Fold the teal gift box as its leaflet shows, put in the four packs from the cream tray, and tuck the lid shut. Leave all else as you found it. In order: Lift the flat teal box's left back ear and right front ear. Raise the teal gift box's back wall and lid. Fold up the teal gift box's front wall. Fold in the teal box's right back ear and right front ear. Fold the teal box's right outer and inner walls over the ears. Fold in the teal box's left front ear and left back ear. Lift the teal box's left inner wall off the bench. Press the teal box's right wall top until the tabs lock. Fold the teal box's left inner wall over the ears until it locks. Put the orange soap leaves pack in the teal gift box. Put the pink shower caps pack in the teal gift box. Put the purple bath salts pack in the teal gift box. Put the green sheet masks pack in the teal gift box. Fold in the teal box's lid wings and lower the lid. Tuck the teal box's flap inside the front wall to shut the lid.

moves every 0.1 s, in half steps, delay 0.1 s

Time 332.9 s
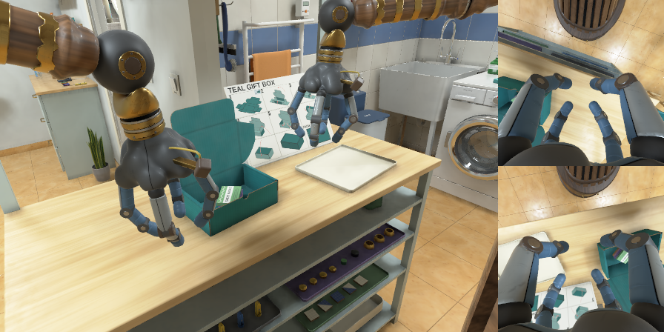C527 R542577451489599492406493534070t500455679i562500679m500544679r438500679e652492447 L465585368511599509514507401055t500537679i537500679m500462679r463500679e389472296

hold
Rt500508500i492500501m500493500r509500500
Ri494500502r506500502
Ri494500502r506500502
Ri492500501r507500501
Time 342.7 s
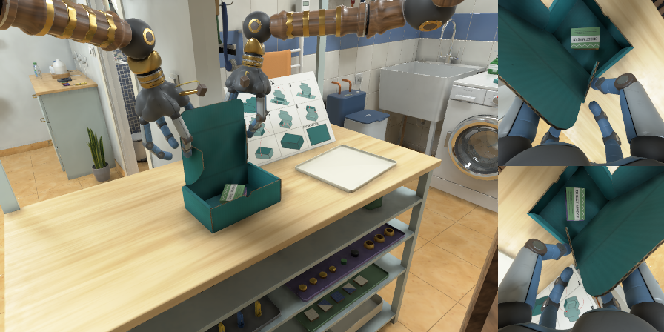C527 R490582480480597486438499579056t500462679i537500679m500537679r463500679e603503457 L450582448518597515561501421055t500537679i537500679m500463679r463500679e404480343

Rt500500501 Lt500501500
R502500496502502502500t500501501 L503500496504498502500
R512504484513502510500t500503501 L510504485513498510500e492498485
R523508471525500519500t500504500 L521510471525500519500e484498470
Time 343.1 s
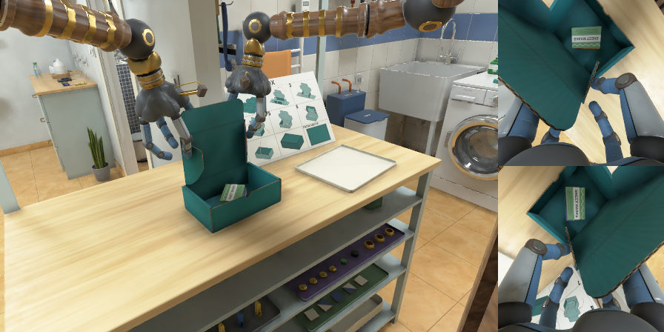C527 R490582480479597488439496579056t500462680i537500679m500537679r463500679e604503457 L450582448517597518562504422055t500537679i537499679m500463679r463500679e404480343

R528508464529500523500t500504499 L528510464531500524500i500501500e485512460
R528508464531500524500t500503498i501498500 L530508462531500524500
R526512467531500524500t500501497 L528512466531500522500
R524514469529500525500t500500497i500497499e574546432 L526516469531500522500
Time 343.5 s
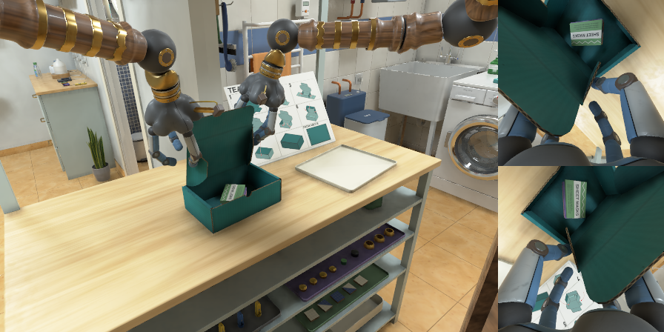C527 R496584473463592509442469575054t500464679i538501679m500537679r463500679e622512448 L455584442500592538559531425056t500538679i537499679m500463679r463500679e401482334

R522518469531500524500t500499498i500496499e570544427 L523518471531500524500
R523520471531500522500t500498500i499496500 L521520471529500525500t500499500
R523522473527500521500 L519522472529500523500i500502500
R523526475525500519500 L517526472527500521500i500502501
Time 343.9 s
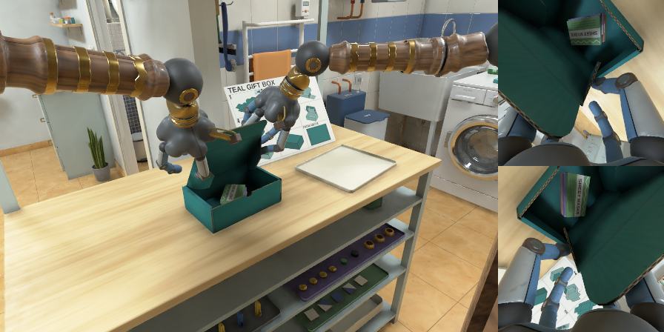C527 R500588468446578530450441564056t500462677i538499679m500537679r463500679e641524427 L460588435485579560550558436055t500538679i538500679m500463679r463500679e404500320

R521530475518500512500 L517530474518498514500e525550471
R519532477509500505500 L515532474509498507500
R518534482500502500500 L511532476500498502500
R518532486495502493500 L508530479492498497500i499502499
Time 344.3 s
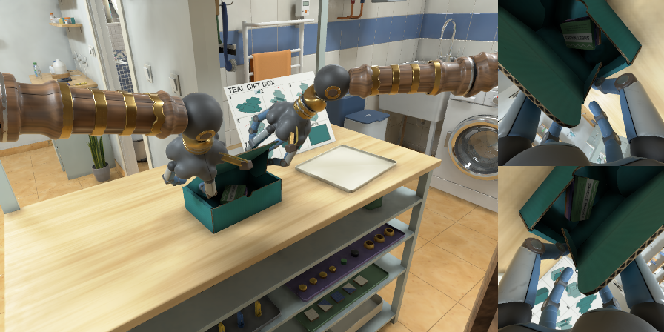C527 R504593463441572536454433559057t500461678i538498679m500537679r463500679e646528417 L463594431480572566546566441055t500537679i538500680m500463679r463500679e408507315

R519524492488502483500 L502522480481498492500i498502499
R520514498481504476500 L498514482474496489500
R516508502478506472500 L492508485468494488500e485462542
R512506503478506470500t500504502i498501500 L493506489464494486500t500499500e486456552
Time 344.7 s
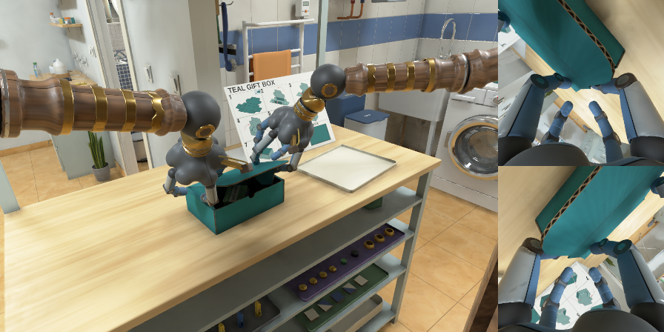C527 R508598462452583529448446567057t500461678i538499679m500537679r463500679e645527420 L463599427483582554552554434055t500537679i538500679m500463679r463500679e408506317

R508506501480504468500t500506503i497503499 L495504491464494486500e491458556
R506504499480504466500t500507502i497503499 L497504492464496486500e497462559
R504504500480504466500t500501500i498502499 L497506494464498488500i498502499e503466560
R502506500480504468500t500497499i500499500 L498508496464498488500t500501500
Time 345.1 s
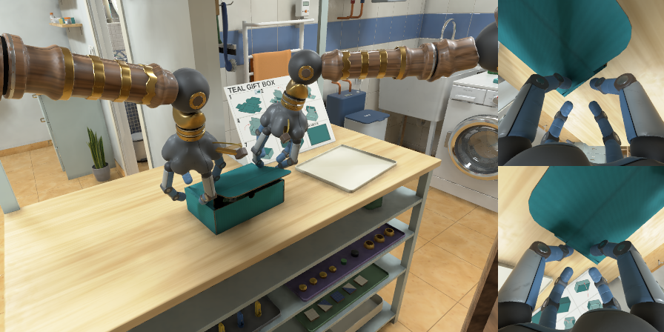C527 R511600462474595516441471575050t500467680i536502678m500537679r463500679e634524432 L462600425490595530558530425054t500537679i537499679m500463679r463500679e406497328

R500508498480502470500t500496499i501498500 L500508496464498488500
R498508496482502472500 L502508498467498490500i499502500
R498506498487502477500i503497501 L502508498475498493500
R500502498492500487500i504498502 L502504498485500494500
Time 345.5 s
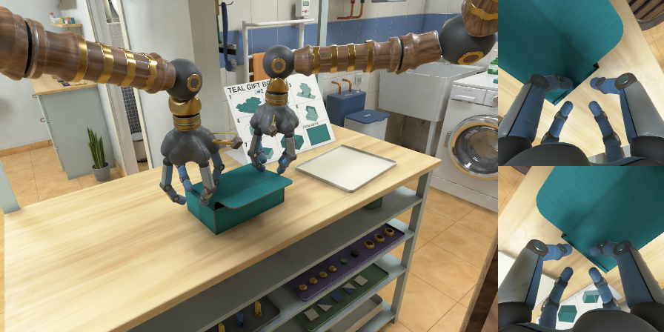C527 R511603462495600502439495579054t500463679i536501678m500537679r463500679e619520441 L462603424498600505561505421055t500538679i535501678m500463679r463500679e408493339

R500492498497500494500 L500494498494500497500i501501501
R498482500 L498482502
R493470505i501500500 L495470507i502500501e496480515
R489460511i500501500e483478522 L489460511
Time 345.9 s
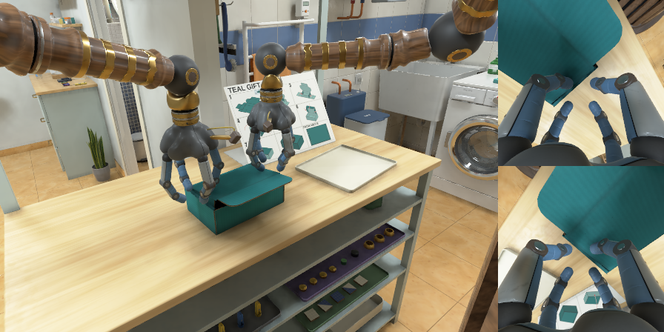C527 R511599463499600500439500579054t500463679i539499680m500537679r463500679e614518444 L462599424500600501561501421055t500538679i536502679m500463679r463500679e409491342

R484454518i499502499 L484454518i501499500
R481450525i498502499 L479450523
R476444531i499500499 L471444530i501499500
R474440537 L470440532
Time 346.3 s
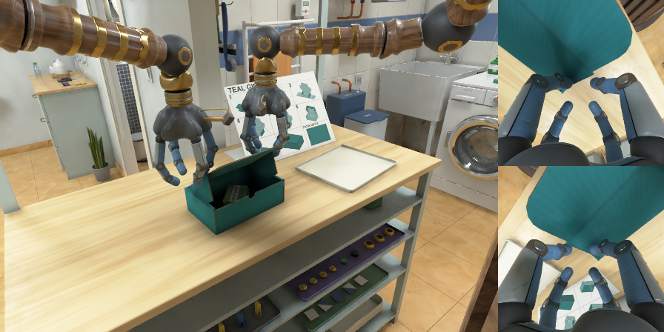C527 R507590467500600500439500579054t500463679i537501679m500537679r463500679e611514448 L458590429500600501561501421055t500538679i537501679m500463679r463500679e407486343

R485460524i500499500 L480460521
R497486504 L495486507
hold
R502498498
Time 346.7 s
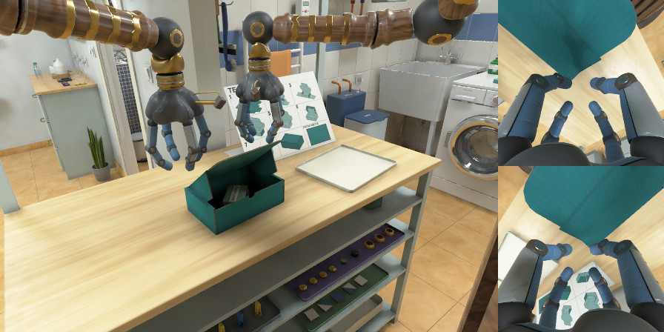C527 R504583472500600500439500579054t500463679i537500679m500537679r463500679e607510452 L454584433500600500561500421055t500538679i538500679m500463679r463500679e406482345

R496500500500496500500 L503496496500502500500t500497500i497500500m500502500r503500500
R469510514494474503500e462480519 L519480488500512500500t500491500i491500500m500508500r508500500e499484510
R441520527489452505500e435470528 L536462482500524500500t500487500i488500500m500512500r512500500e495472513
R430522535487442508500e416468524 L544454479500528500500t500487500i487500500m500512500r512500500e495472513
